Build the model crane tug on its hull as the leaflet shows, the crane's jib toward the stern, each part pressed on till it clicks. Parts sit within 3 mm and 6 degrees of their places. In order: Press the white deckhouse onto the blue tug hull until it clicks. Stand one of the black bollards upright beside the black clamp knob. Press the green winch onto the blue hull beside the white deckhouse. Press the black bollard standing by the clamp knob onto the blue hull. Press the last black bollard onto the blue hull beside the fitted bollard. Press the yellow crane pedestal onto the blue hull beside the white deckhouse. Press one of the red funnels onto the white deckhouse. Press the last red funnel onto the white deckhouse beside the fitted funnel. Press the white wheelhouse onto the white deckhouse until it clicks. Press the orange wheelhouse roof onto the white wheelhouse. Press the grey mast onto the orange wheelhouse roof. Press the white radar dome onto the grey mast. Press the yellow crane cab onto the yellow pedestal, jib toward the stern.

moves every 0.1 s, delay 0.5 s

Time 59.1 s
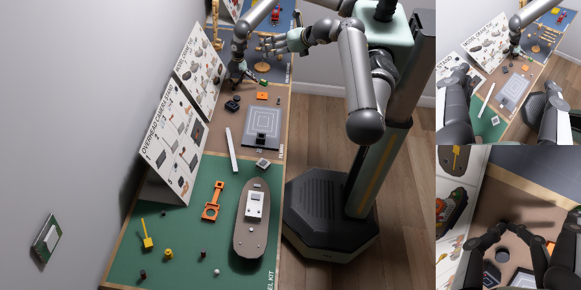C546 R522789637499599511595497530000t500489645i523600631m500506647r477603629e573680668 L557684548462564567591511540126t500576645i523426647m500426647r477426647e599675437

R500499495508499505500
R500499495508498505500
R500499495508498505500
R500499497506499503500
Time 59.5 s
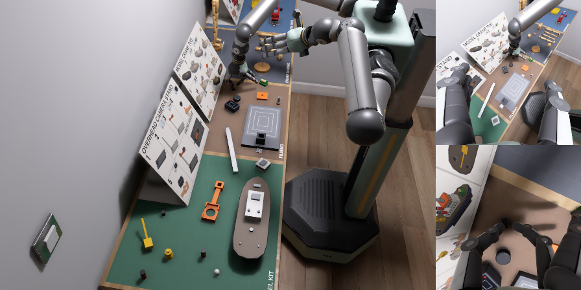C546 R521789635493598521595500531019t500481645i523603629m500518647r477603629e571679663 L557684548462565567591511540126t500576645i523426647m500426647r477426647e598675437

hold
hold
hold
hold
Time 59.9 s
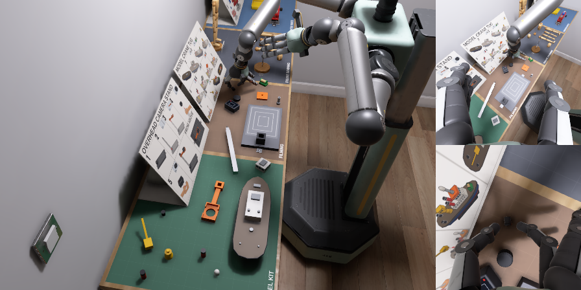C546 R520789633484593533594504534029t500475645i523603629m500523647r477603629e569679657 L557684548462565567591511540126t500576645i523426647m500426647r477426647e598675437

R502504502500500501500
R502508503
R501509503
R501507502
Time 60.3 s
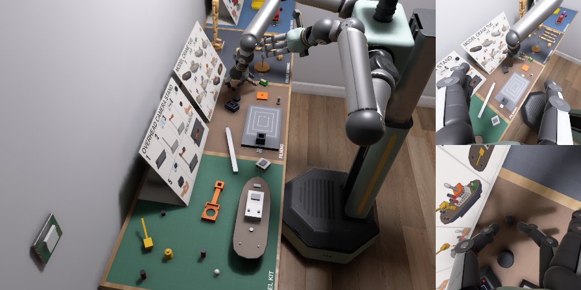C546 R520789633484593534594503534029t500475645i523603629m500523647r477603629e568679655 L557684548462565567591511540126t500576645i523426647m500426647r477426647e598675437

R502505500
R501503500
hold
hold
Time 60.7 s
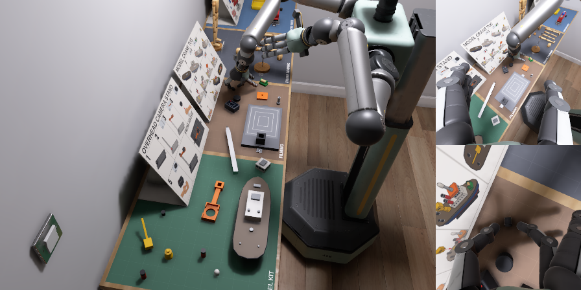C546 R520792633484593534594504534029t500475645i523603629m500523647r477603629e568681655 L557684548462565567591511540126t500576645i523426647m500426647r477426647e598675437

hold
hold
R502500500
hold
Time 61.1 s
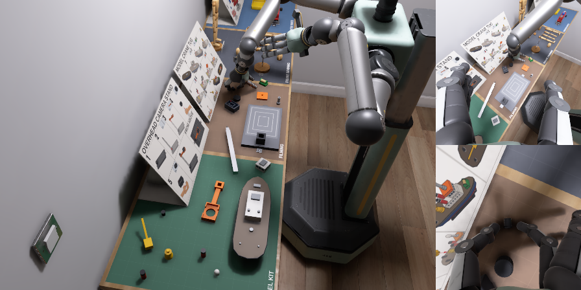C546 R520793633484593534594504534029t500475645i523603629m500523647r477603629e568682655 L557684548462565567591511540126t500576645i523426647m500426647r477426647e598675437

R501501500
hold
R501501501500500499500
hold
R501499501500500500500
Rm500501500
hold
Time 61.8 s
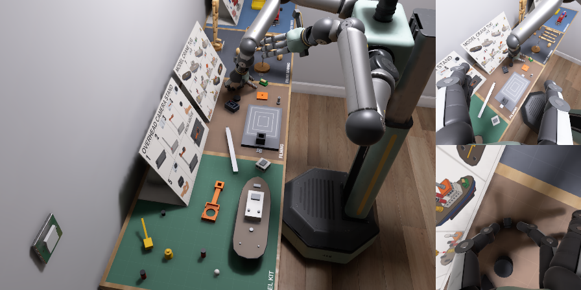C546 R521794633484593534594504534029t500475645i523603629m500523647r477603629e568682655 L557684548462565567591511540126t500576645i523426647m500426647r477426647e598675437

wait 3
Rt500501500
Rt500505500m500496500
Rt500506500m500495500
Rt500506500
Rt500506500m500495500
Rt500506500m500495500
Rt500506500m500495500
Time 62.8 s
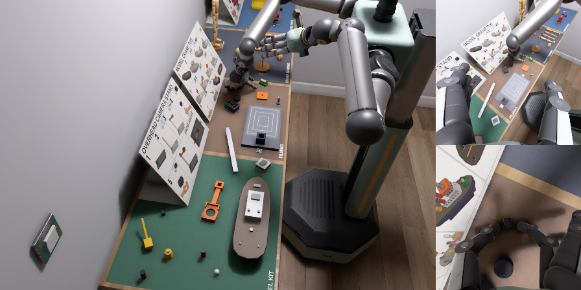C546 R520794633484593534594503534029t500476645i523603629m500523646r477603629e568682654 L557684548462565567591511540126t500576645i523426647m500426647r477426647e598675437

Rt500506500m500495500
Rt500503500m500495500
Rt500503498i500499501m500495498r500499501
Rt500503498i500495504r500497503
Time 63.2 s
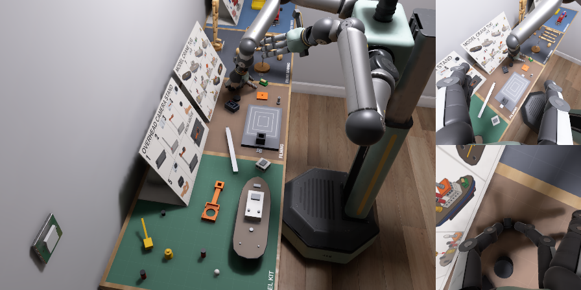C546 R520794633484593534594503534016t500483645i523603629m500517646r477603629e568682654 L557684548462565567591511540126t500576645i523426647m500426647r477426647e598675437

Ri500494505r500495504
Ri500494505r500495504
Ri500494505
Ri500494504r500495504
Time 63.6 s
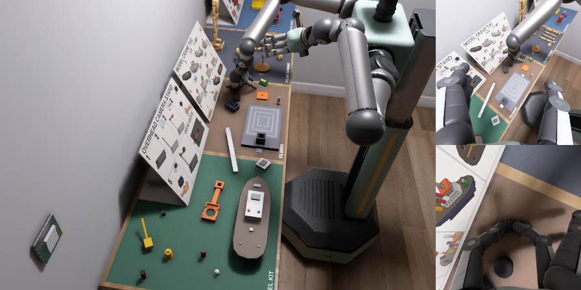C546 R520794633484593534594503534011t500486646i523603629m500515647r477603629e568682654 L557684548462565567591511540126t500576645i523426647m500426647r477426647e598675437

hold
R501500500
hold
R501501501
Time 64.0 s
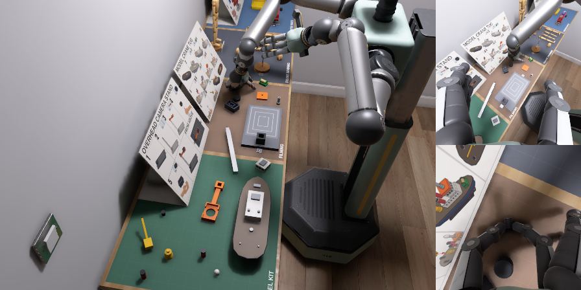C546 R520794633484593534594503534011t500486645i523596635m500515646r477597634e568682654 L557684548462565567591511540126t500576645i523426647m500426647r477426647e598675437

hold
R501501501
hold
hold
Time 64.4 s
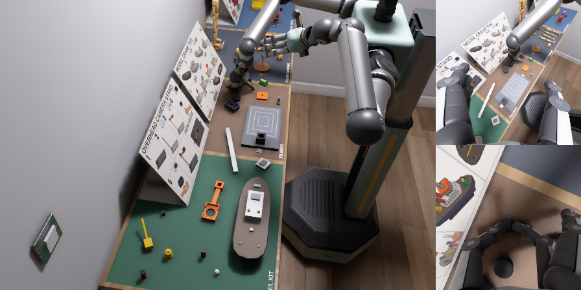C546 R520794633484593534594503534011t500486645i523591638m500515646r477593637e568682654 L557684548462565567591511540126t500576645i523426647m500426647r477426647e598675437

R502499501495500498500
R502497502491501496500
R501496503490502496500
R501496503489503495500
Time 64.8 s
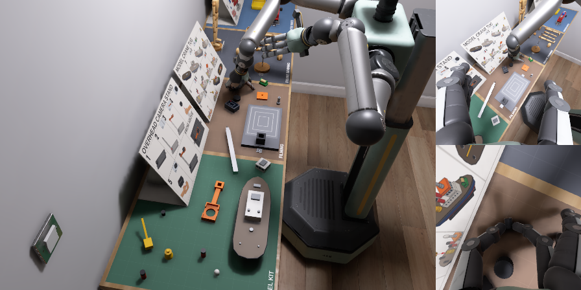C546 R520794633484593534594503534011t500486645i523591637m500515646r477594637e568683654 L557684548462564567591511540126t500576645i523426647m500426647r477426647e598675437

R502496502487503494500
R502497503486503494500
R502498503486503494500
R502498503485504493500
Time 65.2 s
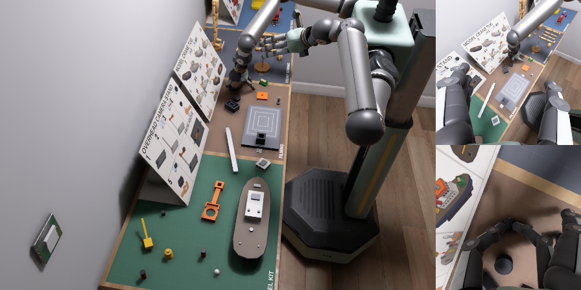C546 R521794634489596525595502532011t500486645i523591637m500515646r477593637e569682660 L557684548463565567591511540126t500576645i523426647m500426647r477426647e598675437

R503498504484504493500
R503498504484504494500
R503498504484504494500
R502499503483505495500
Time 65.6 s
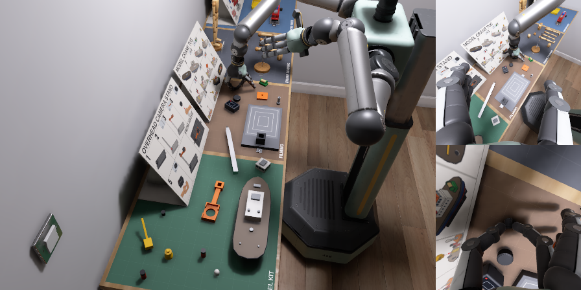C546 R521793634500600506596499528011t500486645i523591637m500515646r477593637e573683669 L557684548462564567591511540126t500576645i523426647m500426647r477426647e598675437

R502500503483505495500
R503500504484505495500
R503499503484505495500
R504500503484505495500
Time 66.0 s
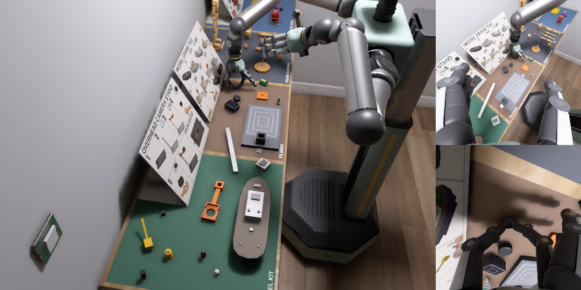C546 R522792634510598482597494522011t500486645i523591637m500515646r477593637e576687676 L557684548462565567591511540126t500576645i523426647m500426647r477426647e599675437

R503500503485504497500
R503501503485504498500
R503501503486505498500
R503500503487505499500
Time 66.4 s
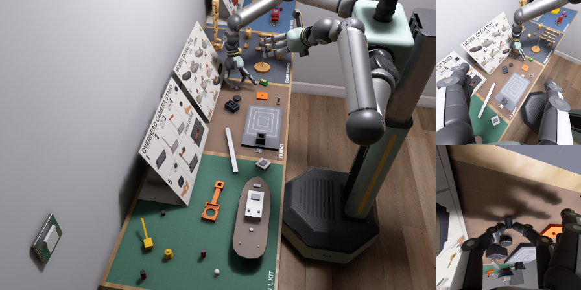C546 R523792635515589458598491516011t500486645i523591637m500515646r477593637e580693681 L557684548462565567591511540126t500576645i523426647m500426647r477426647e599675437

R503500501488504500500
R503501501490503500500
R502501501
R502502501498501500500
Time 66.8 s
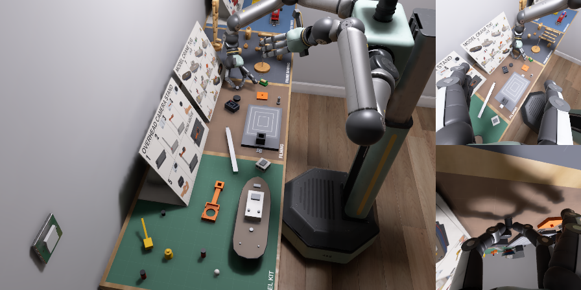C546 R524792636516577438599489511011t500486645i523591637m500515646r477593637e583699684 L557684548462565567591511540126t500576645i523426647m500426647r477426647e598675437

R501502501
R501501502
R501500503
R501501503
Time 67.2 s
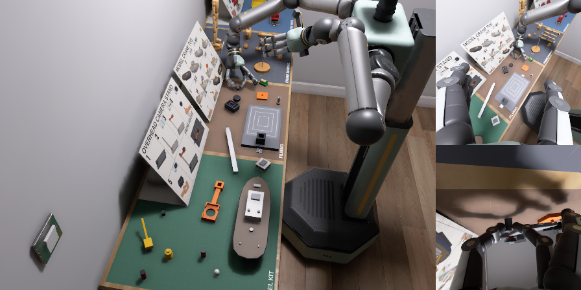C546 R525793636513568428599490509011t500486645i523591637m500515646r477593637e585704687 L557684548462565566591511540126t500576645i523426647m500426647r477426647e598675437

hold
hold
hold
Rt500501499m500497499
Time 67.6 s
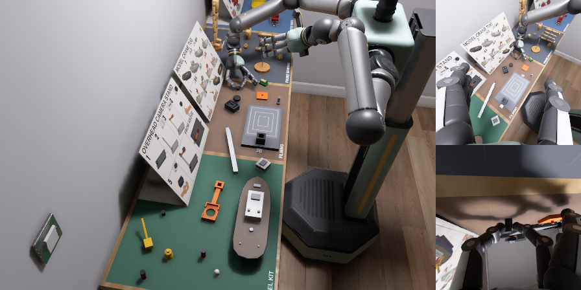C546 R525793637513567427599490508011t500486645i523591637m500515646r477593637e585704687 L557684548462565567591511540126t500576645i523426647m500426647r477426647e598675437

Rt500499500m500499500
Rm500501500
Rt500499500m500501500
Rt500499500m500501500
Rt500498500m500502500
Rt500495500i500501500m500505500r500501500
Rt500490500i500506496m500508500r500505496
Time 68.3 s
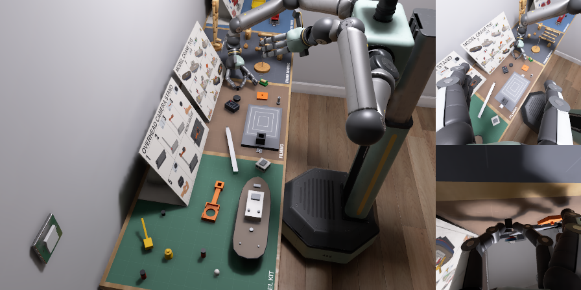C546 R524794637513567427599490508012t500485645i523591637m500515646r477593637e585704686 L557684548462565567591511540126t500576645i523426647m500426647r477426647e598675437

Ri500508494r500506495
Ri500508494m500504500r500504497
Ri500506495r500504497
Rr500504497
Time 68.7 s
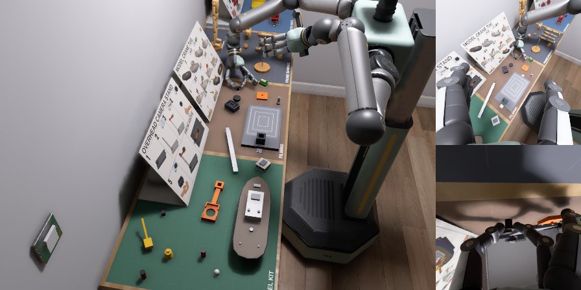C546 R524794637513567427599490508015t500484645i523591637m500517647r477593637e585704686 L557684548462565567591511540126t500576645i523426647m500426647r477426647e598675437

Ri500501499r500504496
Ri500503497r500504496
hold
hold
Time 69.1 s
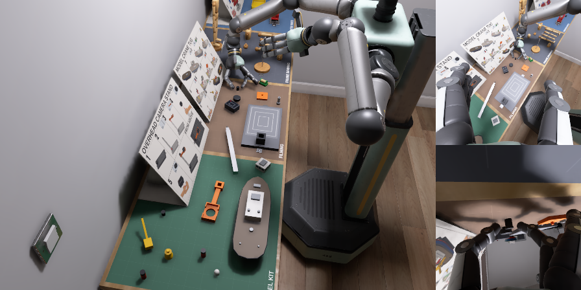C546 R524794637513567427599490508030t500475645i523600631m500524647r477597634e585704686 L557684548462565567591511540126t500576645i523426647m500426647r477426647e598675437

R501496500
R502492500
R501485500
R501477500
